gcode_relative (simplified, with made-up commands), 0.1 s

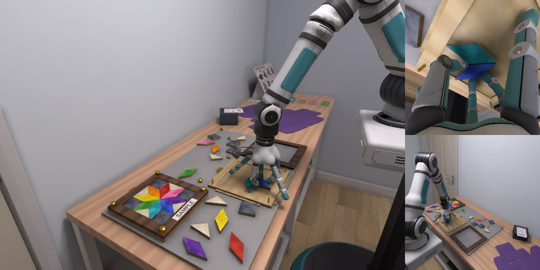R 442 231 35, 0 0 -100, -31 -95 0, 36, tips 0 -26 147, 107 -34 135, 16 23 147, -14 19 146, -109 -36 133. Base. Camera 296 937 520, 43 -81 -40, -89 -46 -3

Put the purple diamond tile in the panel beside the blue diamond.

G91 G1 X0.0 Y0.0 Z6.0 A0.0 B0.0 C0.0 S43.3
M100 (thumb) 0.0 -3.9 -0.1
M100 (middle) 2.1 3.7 0.0
M100 (ring) -1.4 3.6 0.0
